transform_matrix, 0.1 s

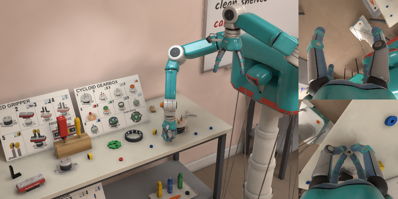R 412 -324 29, 0 0 -100, -3 -100 0, 15, tips 0 -15 122, 16 0 122, 0 14 122, -13 0 122. L 409 92 607, 0 0 -100, 0 -100 0, 126, tips 0 73 123, 73 0 123, 0 -73 123, -73 0 123. Base. Camera 1378 1093 1151, -45 -77 -45, -86 51 -1
right matrix: 0.999 -0.033 -0.001 0.412 -0.033 -0.999 -0.002 -0.324 -0.001 0.002 -1.000 0.029; gripper: 0.015; thumb: 0.000 -0.015 0.122; index: 0.016 0.000 0.122; middle: 0.000 0.014 0.122; ring: -0.013 0.000 0.122
left matrix: 1.000 0.000 -0.002 0.409 0.000 -1.000 0.001 0.092 -0.002 -0.001 -1.000 0.607; gripper: 0.126; thumb: 0.000 0.073 0.123; index: 0.073 0.000 0.123; middle: 0.000 -0.073 0.123; ring: -0.073 0.000 0.123
base: 0.000 0.000 0.000

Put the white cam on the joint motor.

right matrix: 0.999 -0.034 -0.001 0.403 -0.034 -0.999 -0.002 -0.331 -0.001 0.002 -1.000 0.069; gripper: 0.001; thumb: 0.000 -0.005 0.117; index: -0.002 0.000 0.112; middle: 0.000 -0.004 0.112; ring: 0.004 0.000 0.112
left matrix: 1.000 0.000 -0.002 0.409 0.000 -1.000 0.000 0.092 -0.002 0.000 -1.000 0.607
